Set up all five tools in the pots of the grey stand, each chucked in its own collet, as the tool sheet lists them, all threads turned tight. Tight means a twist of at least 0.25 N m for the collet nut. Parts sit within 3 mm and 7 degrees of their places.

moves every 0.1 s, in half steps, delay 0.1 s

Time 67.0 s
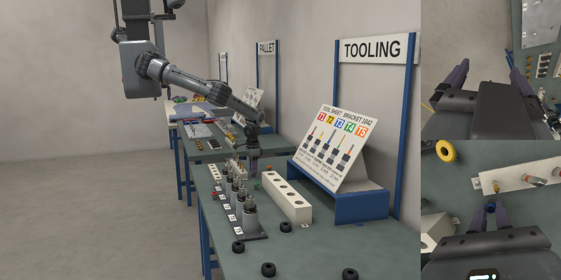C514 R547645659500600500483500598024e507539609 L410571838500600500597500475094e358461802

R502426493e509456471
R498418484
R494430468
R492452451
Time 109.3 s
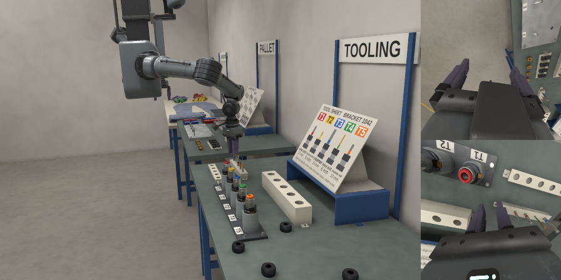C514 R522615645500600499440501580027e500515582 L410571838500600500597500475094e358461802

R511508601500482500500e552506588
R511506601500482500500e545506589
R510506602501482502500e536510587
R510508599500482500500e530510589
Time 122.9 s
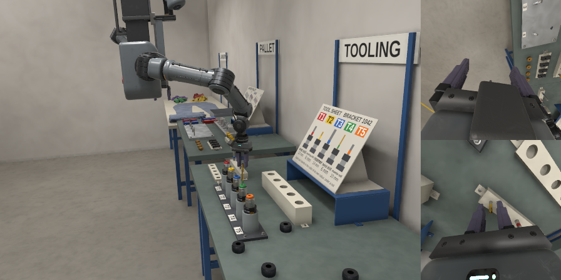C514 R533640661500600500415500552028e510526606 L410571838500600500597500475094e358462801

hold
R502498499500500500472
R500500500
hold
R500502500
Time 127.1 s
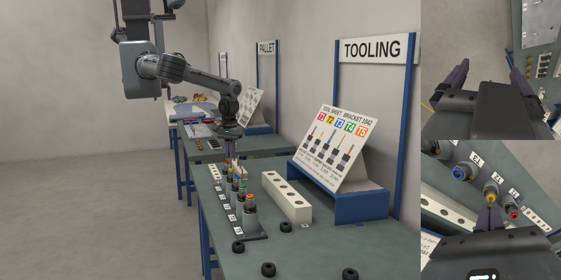C514 R516607597500600500415500552007e466508553 L410571838500600500597500475094e358461802

R500530500
R500530500
R500522500
R500512500
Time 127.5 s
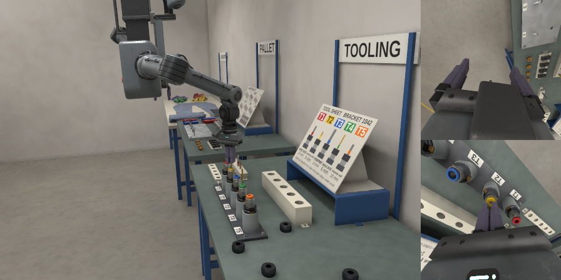C514 R516613597500600500415500552007e468509554 L410571838500600500597500475094e358461802

R500504500
R500504500
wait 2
R500504500500500500515
hold
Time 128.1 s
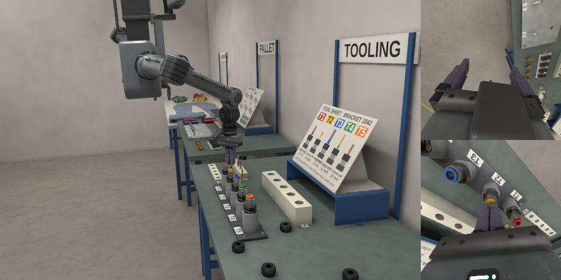C514 R517614597500600500415500552007e468510555 L410571837500600500597500475094e358461802

hold
hold
hold
hold
hold
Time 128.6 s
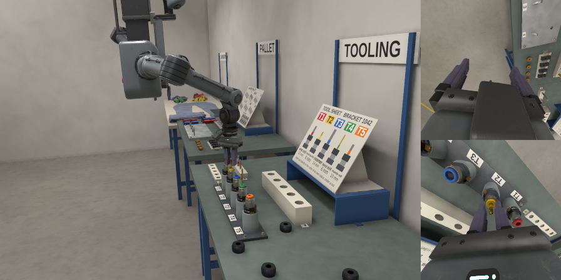C514 R517615597500600500415500552022e468510555 L410571838500600500597500475094e358461802

hold
R500478500
R498456501
R501448504
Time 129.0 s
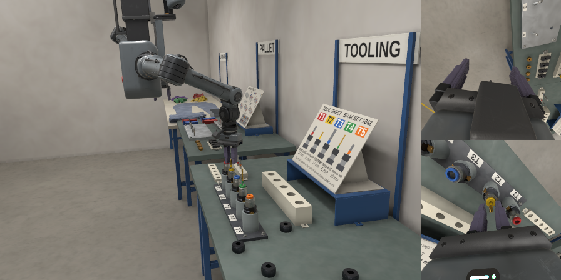C514 R516611597500600500415500552022e467509554 L410571838500600500597500475094e358461802

R502454513500500500510
R507476537
R509496560e550488525 Le502500499
R512512581e569488537
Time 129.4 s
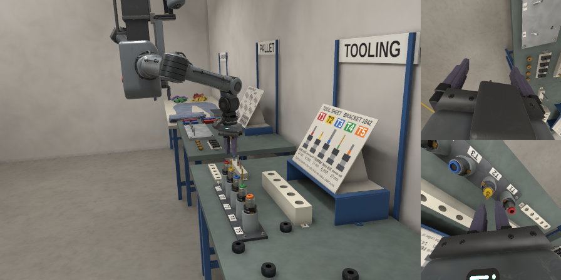C514 R517604603500600500415500552025e468508554 L410571837500600500597500475094e358461802

R516518593e580492548
R514524597e582498559
R515524598
R514524597
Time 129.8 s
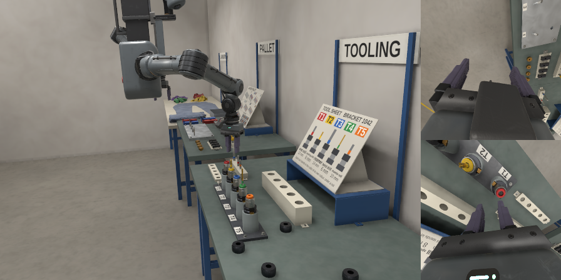C514 R521609625500600500415500552032e489506569 L410571838500600500597500475094e358461802

R514522597
R514522597
R515522595e560514585
R515522598e554514587
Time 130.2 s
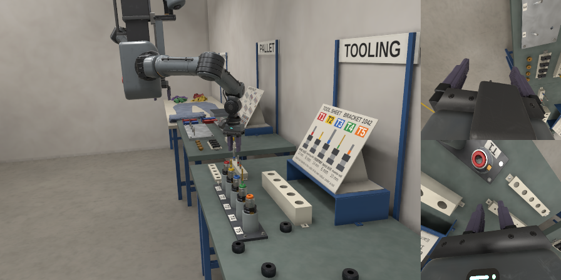C514 R523613644500600500415500552032e500509581 L410571837500600500597500475094e358461801

R515522598e547516592
R512522595
R515522595
R514524594
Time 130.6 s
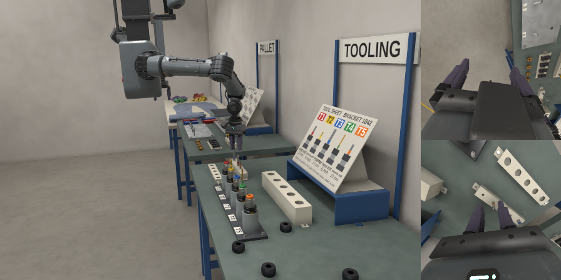C514 R527618666500600500415500552032e511512601 L410571838500600500597500475094e358461802

R512522588
R511526569
R507532547e506520552
R505528524e504512532
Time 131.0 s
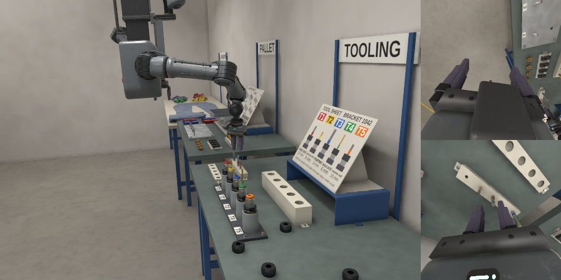C514 R529624683499600500415500552032e515518619 L410571838500600500597500475094e358461802

R501518509
R503508500
R500504500
hold
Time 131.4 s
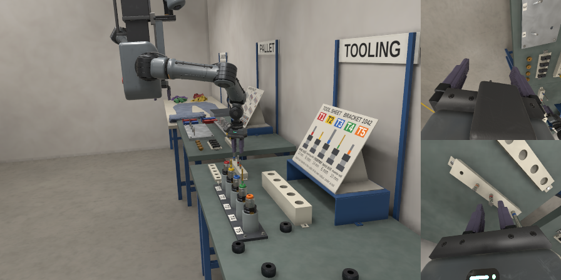C514 R530628685500600500415500552032e515521624 L410571837500600500597500475094e358462801

hold
hold
R500516500
R498532501
R497538502
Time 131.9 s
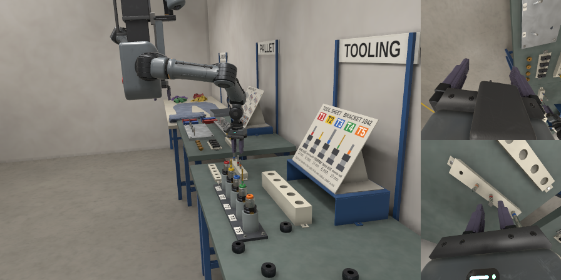C514 R530629685500600500415500552032e515522624 L410571837500600500597500475094e358462801

R500536500499500498500
R502528499
R500516500
R500508500
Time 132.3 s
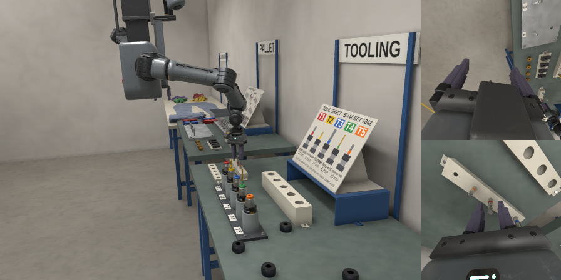C514 R529637685500600500415500552032e514527626 L410571838500600500597500475094e358462801

hold
hold
R500498500500500500468
R500500500
hold
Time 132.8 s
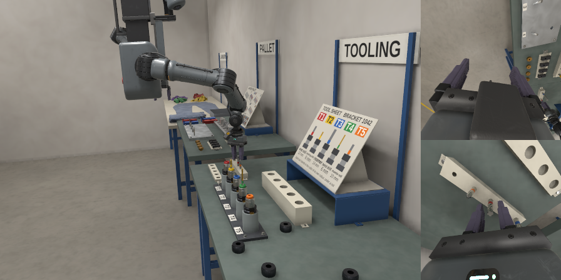C514 R529638685500600500415500552032e514527626 L410571838500600500597500475094e358462801

hold
hold
hold
hold
hold
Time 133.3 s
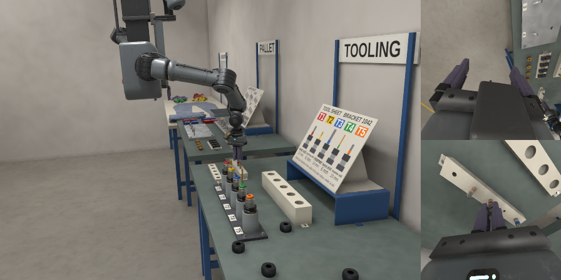C514 R529638685500600500415500552011e514527626 L410571838500600500597500475094e358462801

R500478500
R499454498
R499428496e506450478
R499412491
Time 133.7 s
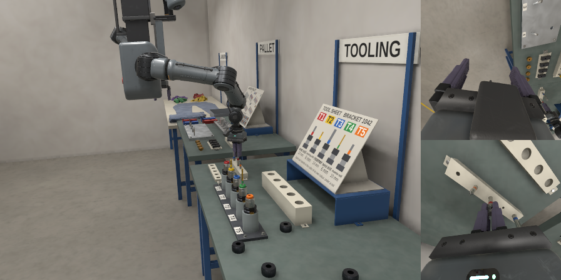C514 R529628685501600500415501552011e515521623 L410571838500600500597500475094e358461801

R494408475
R487418455
R482434434
R480454418e480466415
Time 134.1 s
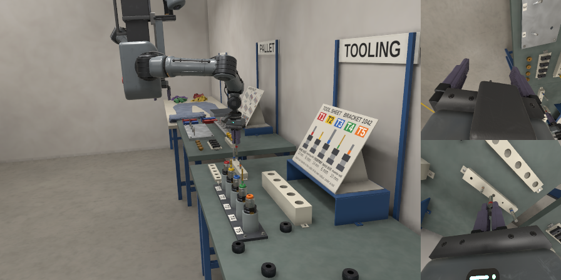C514 R527610676501600500415501552011e514511610 L410571838500600500597500475094e358461801

R477468410e473472408
R474474407e464476410
R473476406
R476476406
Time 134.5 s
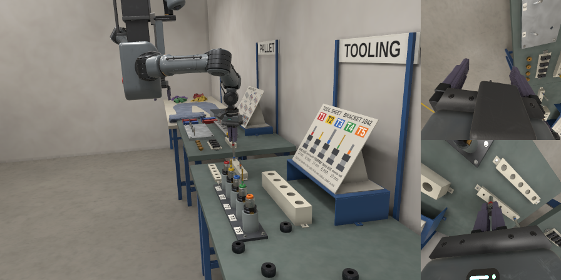C514 R522605658501600500415501552011e508506595 L410571838500600500597500475094e358462801

R476476406
R474476407
R476478409
R476484413
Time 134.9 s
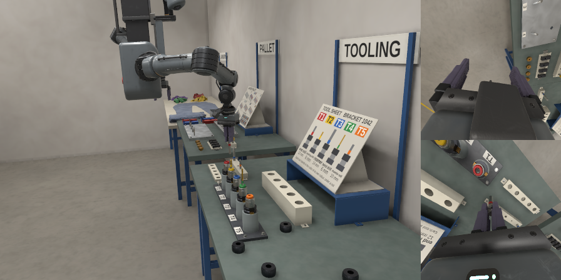C514 R516599635500600500415501552011e491504571 L410571838500600500597500475094e358462801

R481494427e439500448
R486504443e453504463
R492510466e471504477
R495514484
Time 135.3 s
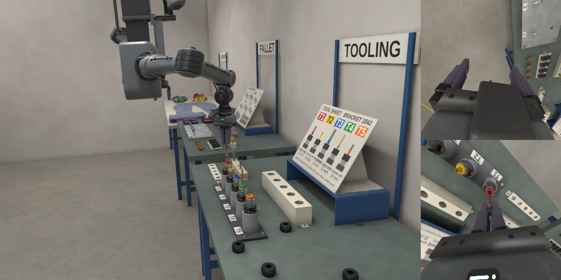C514 R512599622500600500415500552011e480505562 L410571837500600500597500475094e358462801

R500508497
R500504500
hold
R500500500
hold
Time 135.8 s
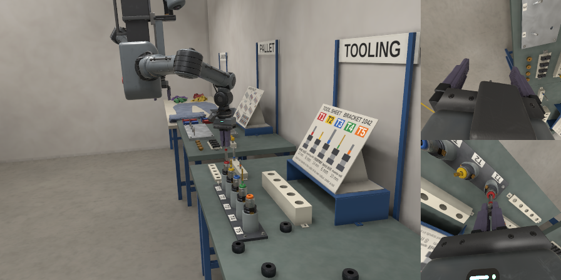C514 R512600621500600500415501552011e480505562 L410571838500600500597500475094e358462801

hold
R500508500
R500516500
R500518500
R502518499
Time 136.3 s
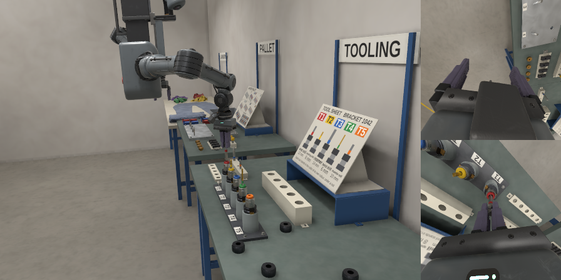C514 R512603621500600500415500552011e481506562 L410571838500600500597500475094e358461801

R500522500
R500526500
R500530500
R500528500
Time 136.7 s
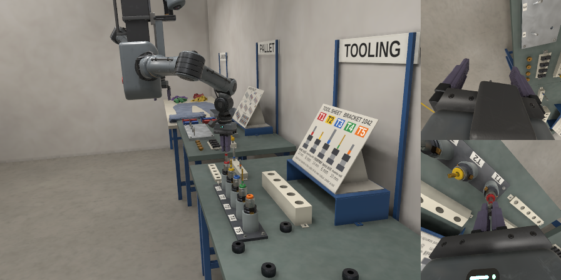C514 R512607621500600500415500552011e482507563 L410571838500600500597500475094e358462801

R500520500
R500512500
R500506500
hold
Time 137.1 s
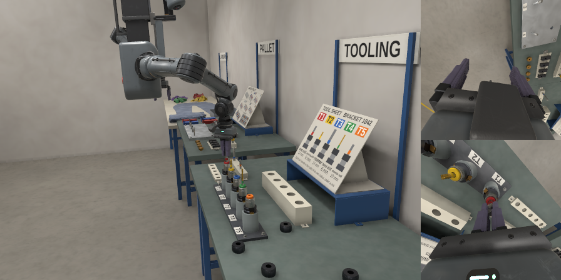C514 R512612621500600500415500552011e483509564 L410571838500600500597500475094e358461801

hold
R500504500500500500515
hold
hold
hold
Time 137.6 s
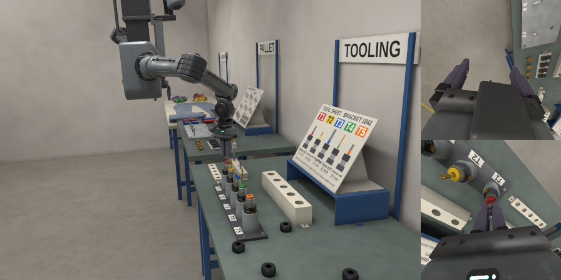C514 R512612622500600500415500552026e483509564 L410571838500600500597500475094e358462801

hold
hold
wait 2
R500476500
R500454500
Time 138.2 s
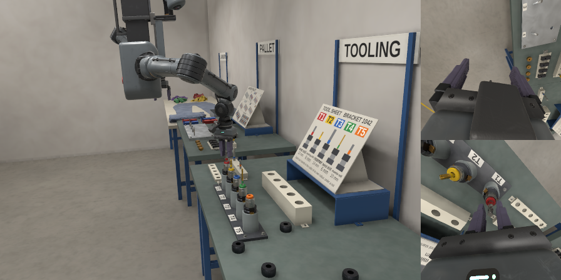C514 R512612621500600500415500552026e483509564 L410571838500600500597500475094e358462801

R502452506
R503462520501500502508
R508478551e540480531
R512494581
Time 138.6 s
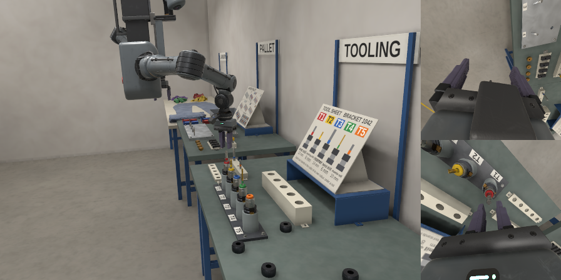C514 R513602625500600500415500552026e482506563 L410571837500600500597500475094e358462801

R515510598
R514520604
R514522604
R517520604e562510596
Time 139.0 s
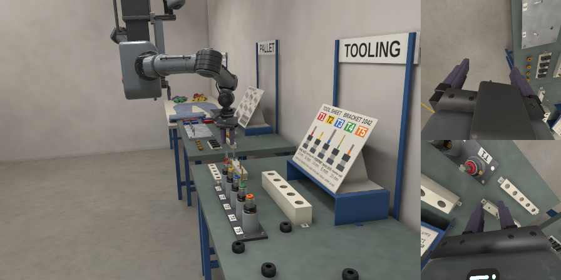C514 R516605649500600500415500552034e502507584 L410571838500600500597500475094e358461802

R517520604e557510599
R517520604e547514602
R515522605e538518603
R515522605
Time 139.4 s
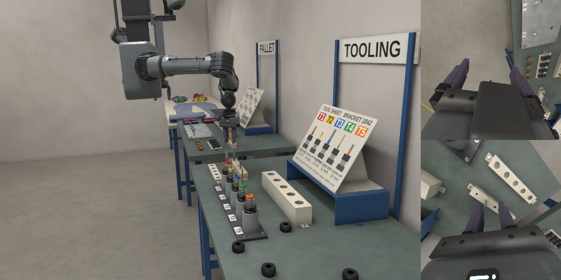C514 R520609670499600500415500552034e511508601 L410571837500600500597500475094e358461801

R514520604
R514522604
R515522603
R515524598e500518602
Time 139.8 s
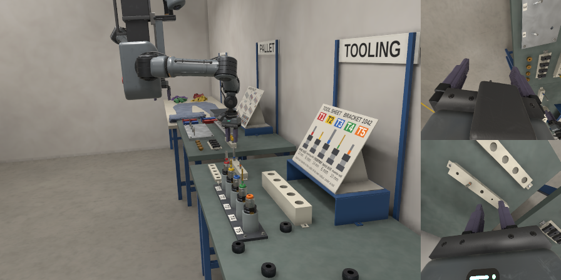C514 R523615696499600500415499552034e516515630 L410571838500600500597500475094e358461801

R512528581e494516584
R510532557
R506528532
R503520515
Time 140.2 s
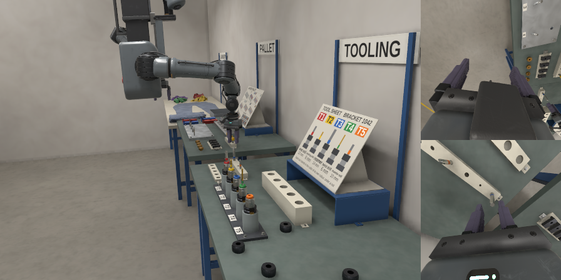C514 R525621709499600500415499552034e514519645 L410571838500600500597500475094e358461801

R501510504
hold
R500500500
hold
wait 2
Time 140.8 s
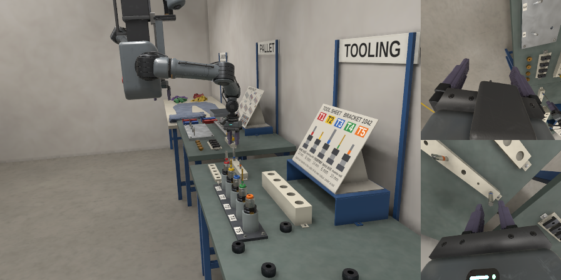C514 R526623710500600500415500552034e514520645 L410571838500600500597500475094e358461801

R500516500
R500532500
R498540501
R500536500
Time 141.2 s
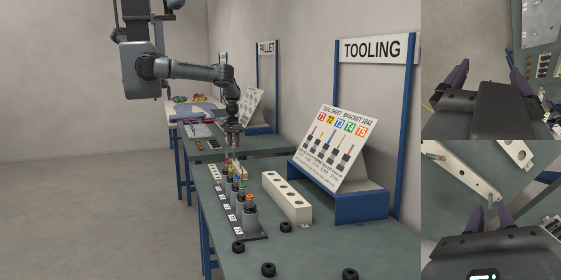C514 R525627710499600500415499552034e514522646 L410571838500600500597500475094e358461801

R502528499
R500516500
R500508500
hold
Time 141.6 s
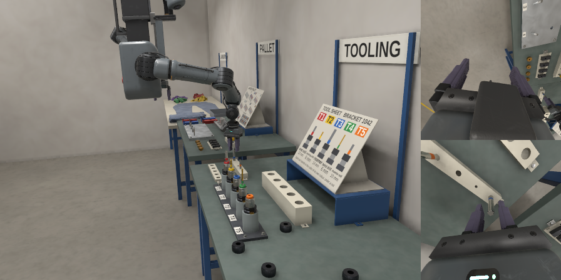C514 R525633710500600500415500552034e513526647 L410571838500600500597500475094e358461801

hold
R500500500499500498466
hold
hold
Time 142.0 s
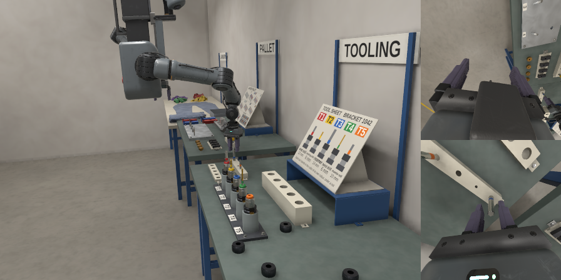C514 R525633710500600500415500552034e513527648 L410571837500600500597500475094e358461801

hold
hold
hold
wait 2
R500478500
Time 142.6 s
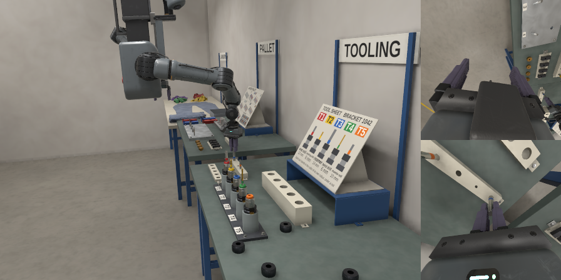C514 R525633710500600500415500552013e513526648 L410571838500600500597500475094e358461801

R500452500
R502428493e512452476
R503414480e514442465
R505422456e513450446
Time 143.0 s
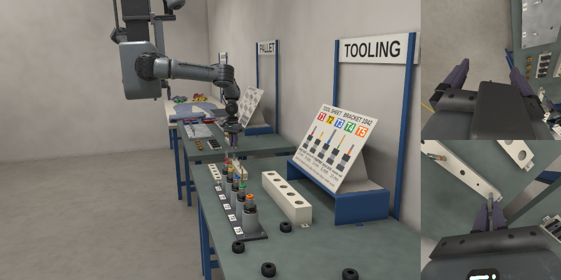C514 R525623709501600500415501552013e514521645 L410571838500600500597500475094e358462801

R508440432e510460429
R508462412e505468415
R511474403e499474407
R511482400e492482404
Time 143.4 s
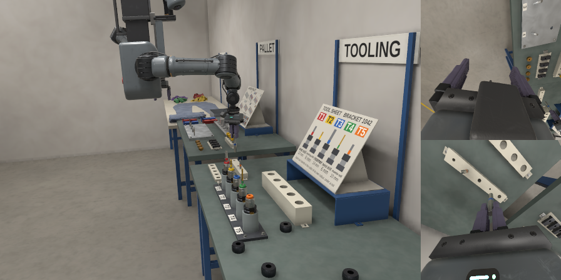C514 R527610696501600500415501552013e516511630 L410571838500600500597500475094e358461801

R510484399e488484405
R510484399e480484405
R512484397e474482407
R513484399e469482414
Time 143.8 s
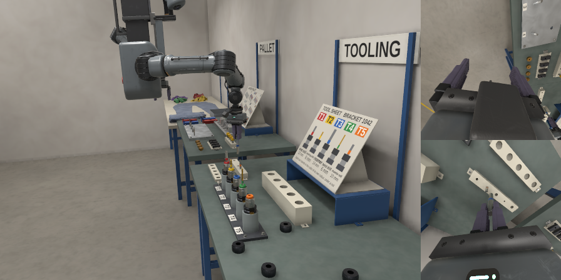C514 R530605670500600500415500552013e512506603 L410571838500600500597500475094e358461801

R514482401
R510484399
R510482399
R510484399
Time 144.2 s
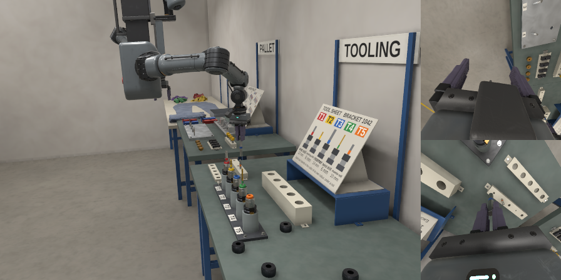C514 R532602648500600500415500552013e502504585 L410571837500600500597500475094e358462801

R511484400e451490437
R511484400e450486442
R510482399500500500500
R509484397
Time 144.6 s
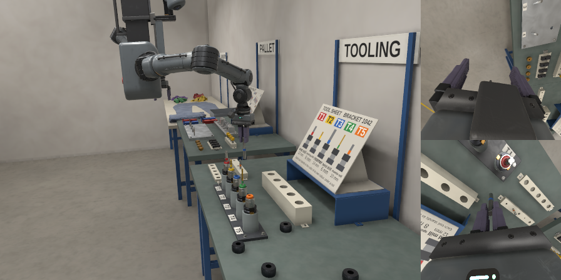C514 R534599628500600500415500552013e494502574 L410571838500600500597500475094e358462801

R506484396
R499484400
R488484402
R474486403
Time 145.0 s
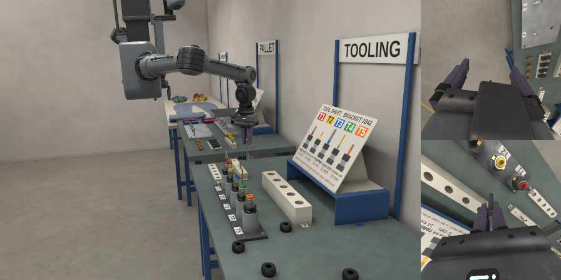C514 R535595606500600500414500552013e481503562 L410571838500600500597500475094e358461801

R463486405
R457488410
R454494417
R462502431
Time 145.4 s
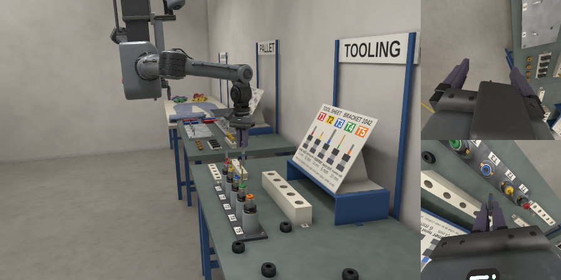C514 R527592582500600500414500552013e461507551 L410571837500600500597500475094e358461801

R471510447
R482514469
R491514484
R496510495
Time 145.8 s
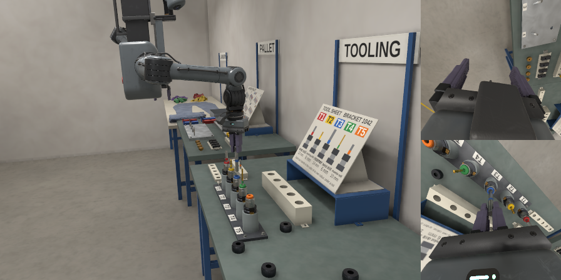C514 R521594573500600500414500552013e454509549 L410571837500600500597500475094e358461801

hold
hold
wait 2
R500506500
R500514500
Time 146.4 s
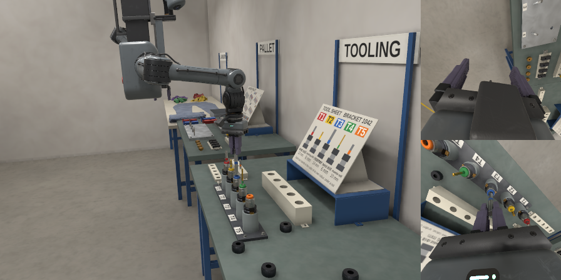C514 R521595572500600500414500552013e454509549 L410571838500600500597500475094e358461801

R500518500
R503518500
R502522499
R499528498
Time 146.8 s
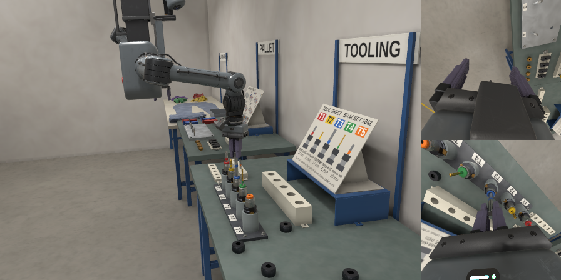C514 R521599572500600500414500552013e455509550 L410571838500600500597500475094e358461801

R498530501
R501528502
R500520500
R500512500
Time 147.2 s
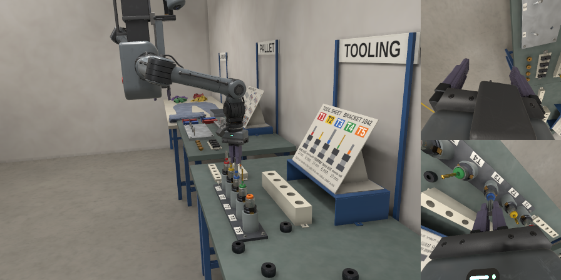C514 R521606572500600500414500552013e457510550 L410571838500600500597500475094e358461801

hold
hold
hold
R500504500500500500515
hold
